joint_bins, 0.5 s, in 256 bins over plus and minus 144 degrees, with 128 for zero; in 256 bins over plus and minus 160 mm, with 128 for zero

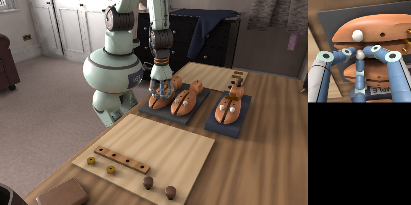R joints 28 26 130 17 19 -99, 302 -167 72, 0 4 -100, 59 81 3, 17, tips 0 -15 146, 15 8 146, -15 10 145. Torso joints 281. Base. Camera 698 -959 538, -42 76 -49, 88 48 0

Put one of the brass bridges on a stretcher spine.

128 127 128 127 129 129 50 128 125 129 129 129 128 127 128 129 128 128 128 128
